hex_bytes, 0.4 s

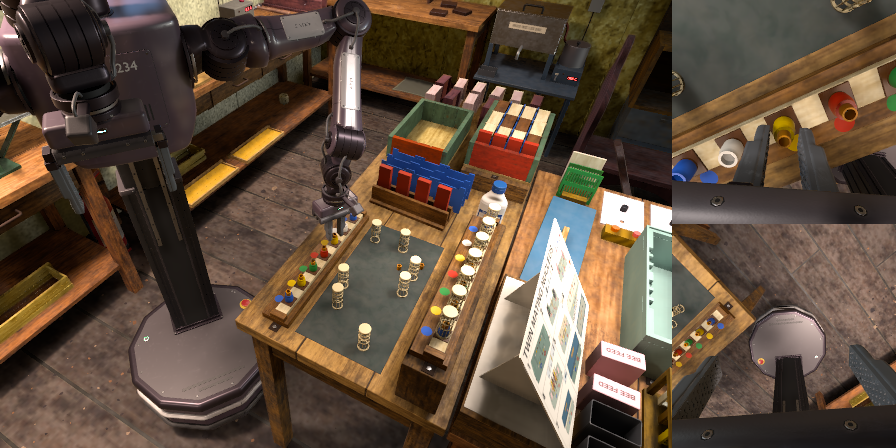R -286 369 464, 0 100 0, -90 0 -43, 110. L 10 798 834, 0 100 0, -86 0 -52, 24. Base. Camera 864, 1 68 74, 100 -2 0

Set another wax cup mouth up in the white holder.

7FD8047FF8008008000008317D572F800800800C8C800800800
